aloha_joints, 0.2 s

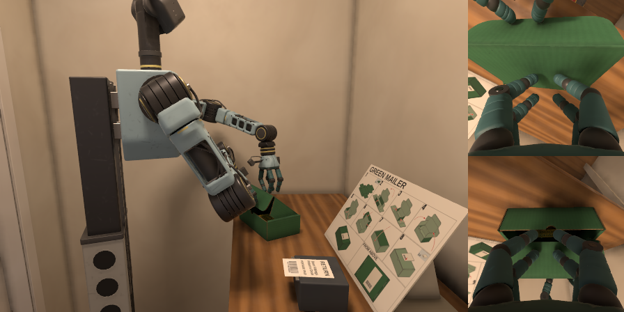R joints 29 13 -76 113 2 -97 -18, 372 38 900, 52 5 -86, -11 99 -1, 22, tips 19 -19 131, 19 19 131, -19 19 131, -19 -19 131. L joints 80 33 -100 92 85 -66 -24, 484 84 923, 2 -17 -98, -11 98 -18, 21, tips 18 19 131, 19 -19 131, -19 -19 131, -19 19 131. Torso joints 781. Base. Camera 19 -887 1260, 30 94 -19, 95 -31 -1
[1.404, 0.583, -1.749, 1.612, 1.484, -1.144, -0.416, 0.19, 0.018, 0.019, 0.131, 0.019, -0.019, 0.131, -0.019, -0.019, 0.131, -0.019, 0.019, 0.131, 0.508, 0.225, -1.334, 1.967, 0.029, -1.690, -0.321, 0.19, 0.019, -0.019, 0.131, 0.019, 0.019, 0.131, -0.019, 0.019, 0.131, -0.019, -0.019, 0.131, 0.781, 0.000, 0.000, 0.000]

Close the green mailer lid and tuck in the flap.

[1.391, 0.587, -1.758, 1.628, 1.465, -1.130, -0.398, 0.20, 0.019, 0.019, 0.131, 0.019, -0.019, 0.131, -0.019, -0.020, 0.131, -0.019, 0.020, 0.131, 0.493, 0.240, -1.369, 1.910, -0.036, -1.597, -0.289, 0.20, 0.019, -0.020, 0.131, 0.019, 0.019, 0.131, -0.019, 0.019, 0.131, -0.019, -0.020, 0.131, 0.781, 0.000, 0.000, 0.000]
